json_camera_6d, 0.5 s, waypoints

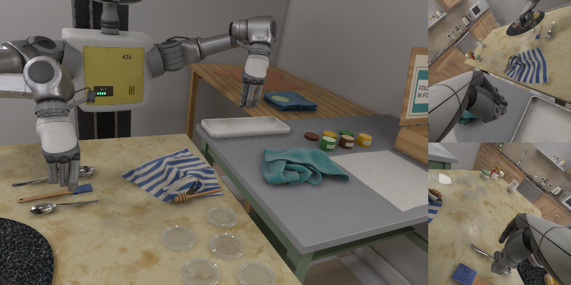R -312 91 694, -13 89 44, 48 44 -76, 10, tips 17 32 122, 18 70 123, 7 47 80, -11 44 72. L 98 -124 1000, -12 85 52, 11 -51 85, 0, tips 17 -43 133, 26 -54 135, 6 -55 135, -11 -55 131. Base. Camera 1245, 13 -89 -44
{"right": {"position": [-0.312, 0.091, 0.694], "rotation": [0.868, -0.115, 0.483, 0.480, 0.442, -0.758], "gripper": 0.010, "thumb": [0.017, 0.032, 0.122], "index": [0.018, 0.070, 0.123], "middle": [0.007, 0.047, 0.080], "ring": [-0.011, 0.044, 0.072]}, "left": {"position": [0.098, -0.124, 1.000], "rotation": [-0.987, -0.158, 0.037, 0.113, -0.510, 0.853], "gripper": 0.000, "thumb": [0.017, -0.043, 0.133], "index": [0.026, -0.054, 0.135], "middle": [0.006, -0.055, 0.135], "ring": [-0.011, -0.055, 0.131]}, "base": [0.000, 0.000, 0.000]}

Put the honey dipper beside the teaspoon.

{"right": {"position": [-0.133, 0.075, 0.754], "rotation": [0.837, -0.140, 0.528, 0.531, 0.435, -0.727], "gripper": 0.011, "thumb": [0.017, 0.032, 0.122], "index": [0.017, 0.070, 0.123], "middle": [0.007, 0.047, 0.080], "ring": [-0.011, 0.044, 0.071]}, "left": {"position": [0.099, -0.123, 1.001], "rotation": [-0.987, -0.159, 0.036, 0.113, -0.509, 0.853], "gripper": 0.000, "thumb": [0.018, -0.046, 0.132], "index": [0.026, -0.056, 0.135], "middle": [0.006, -0.055, 0.135], "ring": [-0.011, -0.055, 0.131]}, "base": [0.000, 0.000, 0.000]}
